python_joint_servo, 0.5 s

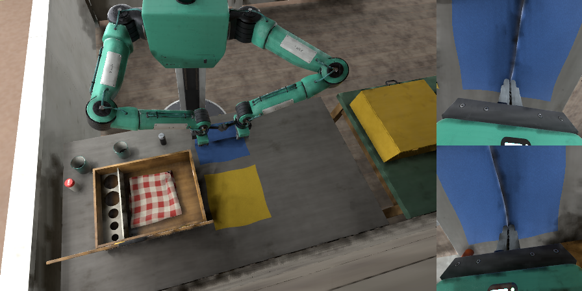R joints 82 11 -110 107 76 -72 2, 421 44 13, 0 0 -100, 99 15 0, 2. L joints 88 53 -122 130 66 -66 1, 391 230 13, 0 0 -100, -99 -15 0, 2. Torso joints 641. Base. Camera 990 28 1092, -45 8 -89, 7 100 6
right.servo_j([1.438, 0.184, -1.923, 1.873, 1.322, -1.258, 0.031])
right.gripper.move(0.002)
left.servo_j([1.540, 0.921, -2.130, 2.263, 1.152, -1.144, 0.017])
left.gripper.move(0.002)
torso.move(0.641)
base.move(0.000, 0.000, 0.000)

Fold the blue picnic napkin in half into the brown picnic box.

right.servo_j([1.541, 0.210, -1.821, 1.950, 1.444, -1.344, 0.037])
right.gripper.move(0.003)
left.servo_j([1.703, 0.972, -2.078, 2.354, 1.331, -1.237, -0.017])
left.gripper.move(0.003)
torso.move(0.642)
